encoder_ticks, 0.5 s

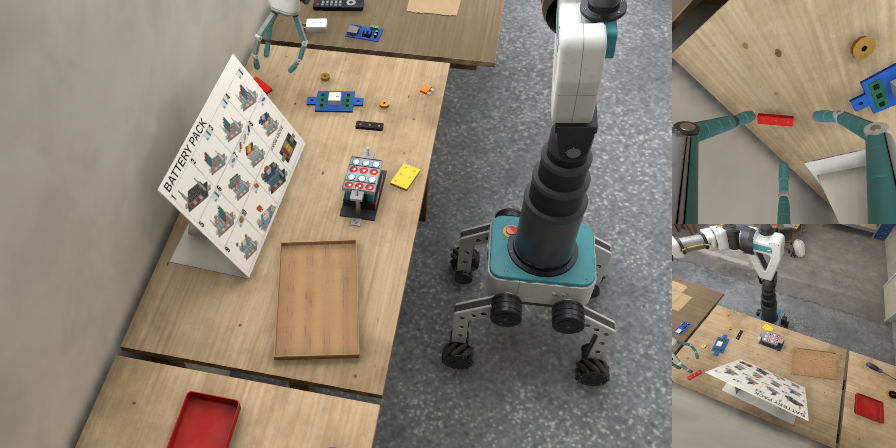R joints 103 39 -105 80 104 -57 -80, 777 -175 872, 25 34 -91, -48 85 19, 92, tips 0 -52 200, 45 26 200, -45 26 200. Torso joints 279. Base. Camera 269 1323 2176, 15 -60 -79, -98 -17 -6
3217,2488,857,2955,3230,1403,1137,92,0,-52,200,45,26,200,-45,26,200,279,0,0,2048

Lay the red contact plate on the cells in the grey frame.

3171,2423,889,2843,3247,1450,1142,92,0,-53,200,45,26,200,-45,26,200,279,0,0,2048
